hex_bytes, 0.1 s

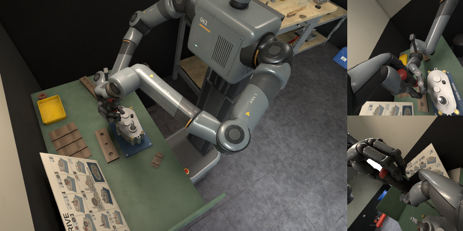R -151 722 496, 84 1 -55, -55 0 -84, 4, tips 17 36 124, 24 57 125, 6 57 125, -14 57 121. L -177 667 510, 0 100 0, 82 0 -58, 25, tips 17 -26 124, 25 -68 125, 6 -67 124, -13 -40 67. Base. Camera 1807, 8 82 57, 99 -10 0

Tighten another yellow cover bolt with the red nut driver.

800800800800800800F70800800800800800800800800800800800800800805801806803A04ED68077CE7F28008147FA8008187F9800800800800800800
